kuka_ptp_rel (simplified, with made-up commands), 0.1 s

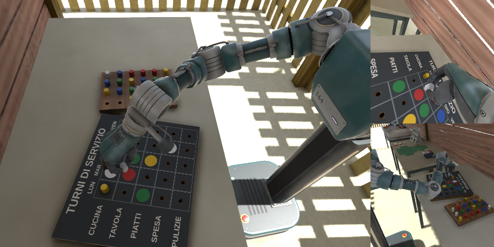R joints 61 16 -52 83 38 -79 28, 652 31 116, 0 0 -100, 93 37 0, 12, tips 15 32 124, 24 60 125, 6 59 125, -10 43 56, -22 42 51. Torso joints 658. Base. Camera 574 315 715, -16 -55 -82, -98 18 7

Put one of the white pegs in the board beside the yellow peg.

PTP_REL {A1 -0.49, A2 -1.33, A3 -0.40, A4 -1.92, A5 -0.63, A6 2.02, A7 -0.47}
GRIP(0.0)
